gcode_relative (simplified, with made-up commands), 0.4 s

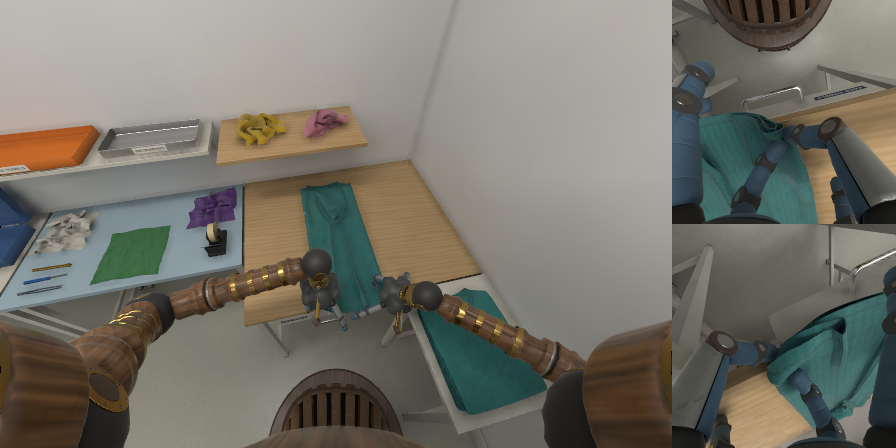R 479 -173 783, 38 29 -88, 70 53 47, 31, tips 0 -24 174, 139 0 163, 0 26 174, -136 0 166. L 428 49 834, 0 0 -100, -67 74 0, 0, tips 0 11 174, 116 0 177, 0 -8 172, -116 0 177. Base. Head 0 52. Camera 110 -1 1699, 61 0 -79, 0 -100 0

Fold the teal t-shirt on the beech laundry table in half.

T1 G91 G1 X-1.5 Y-0.7 Z3.0 A-0.8 B0.3 C0.3 S0.0
T1 M100 (thumb) 0.0 8.4 -3.8
T1 M100 (index) -9.3 0.0 6.1
T1 M100 (middle) -0.7 -9.7 -4.2
T1 M100 (ring) 4.9 -0.5 3.4
